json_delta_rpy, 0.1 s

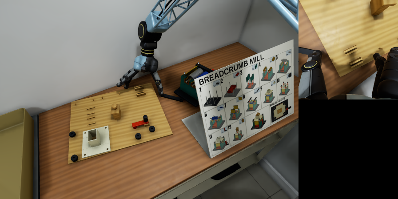R 817 96 41, -17 30 -94, 62 77 13, 152, tips 0 -93 176, 30 122 159, 0 90 178, -30 125 157. Base. Camera 220 311 653, 62 -25 -74, -45 -89 -8

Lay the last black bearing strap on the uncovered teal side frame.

{"arm": {"position": {"x": -0.3, "y": 3.3, "z": 0.2}, "rotation": {"roll": 0.0, "pitch": -0.5, "yaw": 1.5}}}
